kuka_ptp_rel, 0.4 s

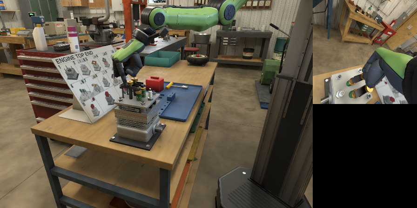R joints 45 5 47 -55 6, 720 -216 1035, 0 0 -100, 99 -14 0, 0, tips 21 44 80, 16 53 126, 6 43 75, -10 40 66. Torso joints 923. Base. Camera 969 366 1240, -48 -77 -42, -85 53 -1

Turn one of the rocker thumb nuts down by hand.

PTP_REL {A1 -4.98, A2 -0.99, A3 10.09, A4 -5.08, A5 -0.99}
SET_index({index_x 1.2, index_y -3.2, index_z -1.0})
